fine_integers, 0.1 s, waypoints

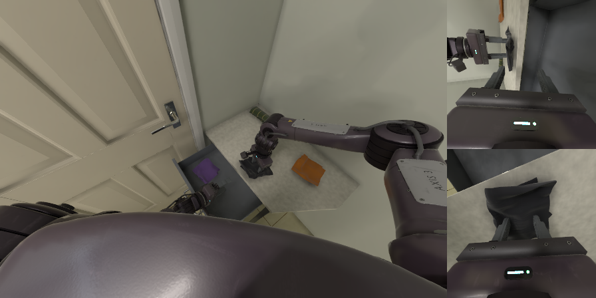R 477 -104 815, 0 0 -100, 86 51 0, 50. L 351 36 819, 66 -66 -34, -24 24 -94, 70. Base. Head 9 57. Camera 123 11 1486, 53 8 -84, 15 -99 0
47733,-10359,81512,15523,27309,-49,5015,35098,3634,81920,-8675,20942,-14654,7033,0,0,0,1524,9982

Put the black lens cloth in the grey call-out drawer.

47629,-9814,81343,14345,27957,-56,4924,35074,3658,81978,-8671,20946,-14648,7033,-13,12,7,1631,9880
